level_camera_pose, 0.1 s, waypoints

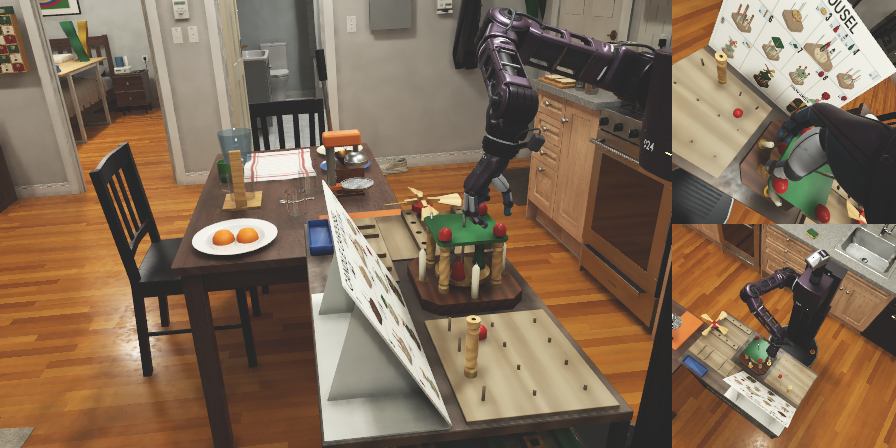R 270 403 911, 36 93 3, -93 36 -7, 34, tips 13 16 104, 20 62 105, 5 63 105, -9 34 55, -18 33 50. Base. Camera 617, -2 40 91, 100 5 0
R568601478536593503407536493034t500500500i500500500m500500500r500500500l500500500 B500500500

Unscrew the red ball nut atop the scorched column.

R578599497534593488413536533034l501500499 B500499500
